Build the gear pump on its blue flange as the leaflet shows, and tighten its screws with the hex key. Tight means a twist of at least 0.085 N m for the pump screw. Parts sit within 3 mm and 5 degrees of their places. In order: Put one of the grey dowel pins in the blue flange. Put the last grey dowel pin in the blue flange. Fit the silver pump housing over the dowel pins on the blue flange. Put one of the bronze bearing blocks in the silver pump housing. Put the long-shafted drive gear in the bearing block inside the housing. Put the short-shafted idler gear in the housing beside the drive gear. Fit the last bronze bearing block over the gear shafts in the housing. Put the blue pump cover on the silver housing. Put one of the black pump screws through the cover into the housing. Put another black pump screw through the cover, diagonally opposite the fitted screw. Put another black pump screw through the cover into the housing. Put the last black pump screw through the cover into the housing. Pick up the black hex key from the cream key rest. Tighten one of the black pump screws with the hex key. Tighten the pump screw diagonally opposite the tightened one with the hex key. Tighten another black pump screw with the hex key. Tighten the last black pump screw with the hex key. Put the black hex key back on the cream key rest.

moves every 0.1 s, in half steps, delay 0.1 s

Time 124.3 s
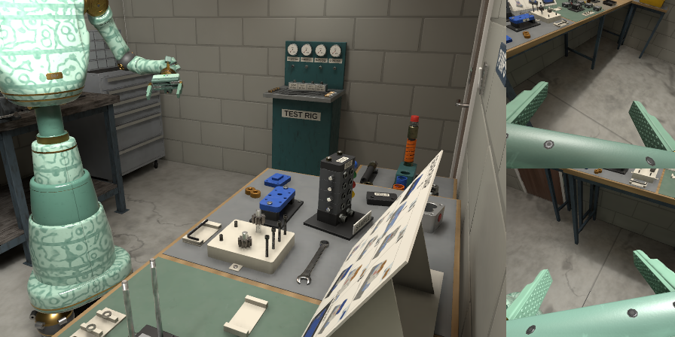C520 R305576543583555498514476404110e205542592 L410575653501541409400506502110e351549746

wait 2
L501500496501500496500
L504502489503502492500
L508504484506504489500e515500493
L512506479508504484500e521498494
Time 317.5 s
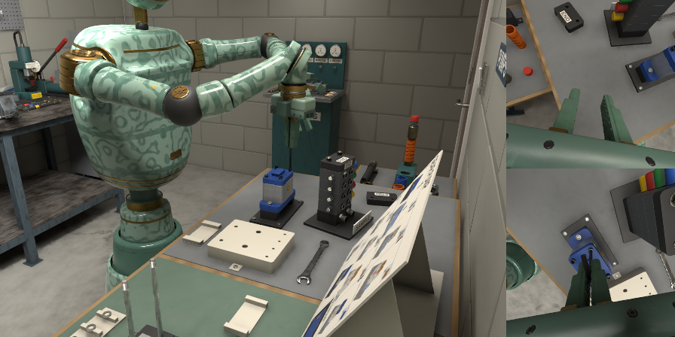C520 R525580506500600500570500429004e461547482 L541584558530582451414500448030e516526656

R501500498500592500500
R501500498500612500500
R499500497500616500500
R499500497500614500500
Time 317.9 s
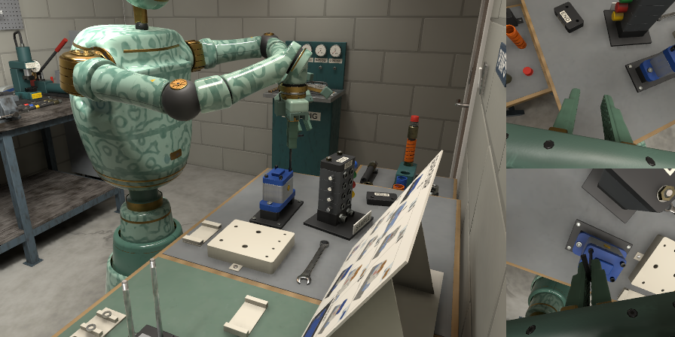C520 R526580506500600500509500400004e461544480 L541584558530582451414500448030e516526656

R499500497500614500500
R499500497500618500500
R499500497500616500500
R498500499499616502500
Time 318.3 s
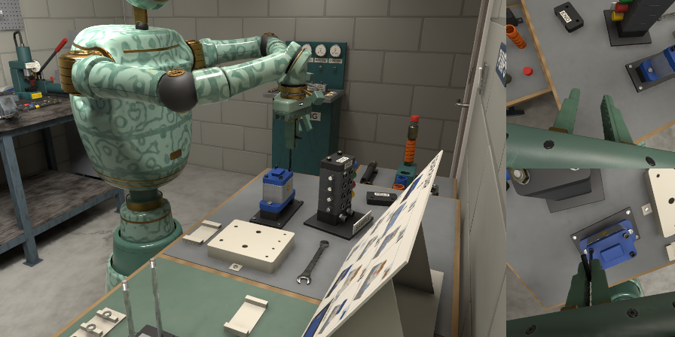C520 R525580505500600501429501429004e460538477 L541584558530582451414500448030e516526656

R498500499499616502500
R496500499500616500500
R496500501498614499500
R497500501500616500500
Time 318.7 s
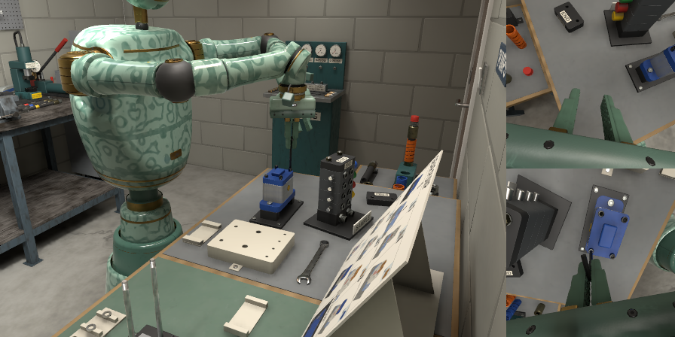C520 R525580505501600500400501509004e459532475 L541584558530582451414500448030e516526656

R497500501500616500500
R497500501500616500500
R497500501500616500500
R499500502500614500500
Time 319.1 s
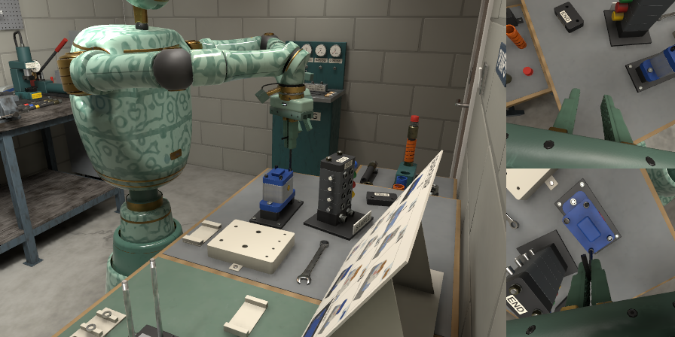C520 R525580505501600500443501582004e459526475 L541584558530582451414500448030e516526656

R499500502500616500500
R499500502500616500500
R501500503501616498500
R501500503501616498500
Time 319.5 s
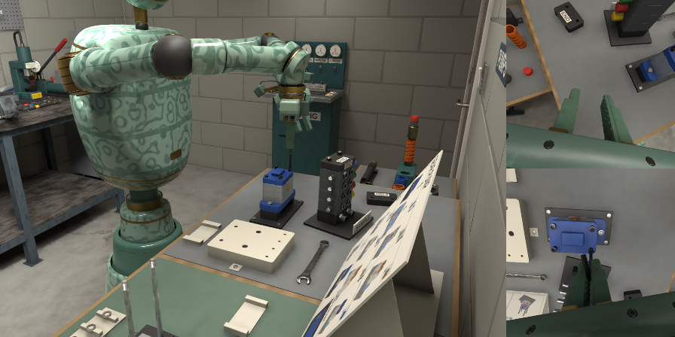C520 R524580506500600499527500596004e459520476 L541584558530582451414500448030e516526656

R501500503501616498500
R502500501500616500500
R502498501500606500500
R500494500501562498500
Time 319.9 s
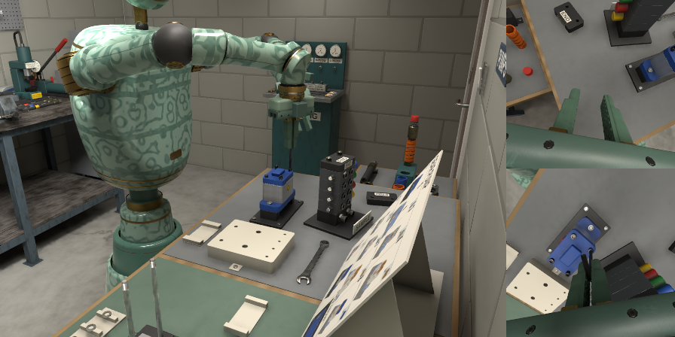C520 R525580506500600500591500541004e459514479 L541584558530582451414500448030e516526656

R500490500501512498500
R500486500500480500500
R500488500498462499500e498498499
R498492499498432499500e499506491
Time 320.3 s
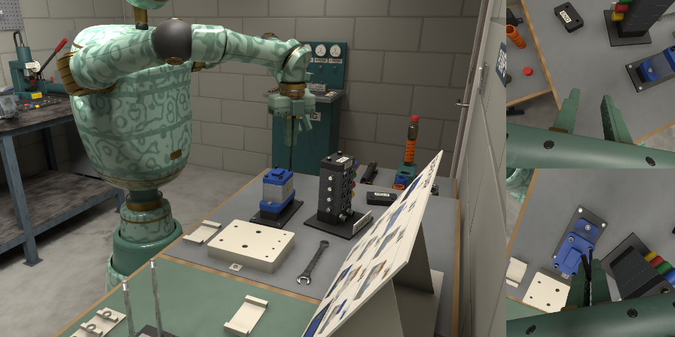C520 R525578506500600500594500535004e458512480 L541584558530582451414500448030e516526656

R496496499500404500500e500520487
R494500498500392500500
R497500497500388500500
R499500497499388502500
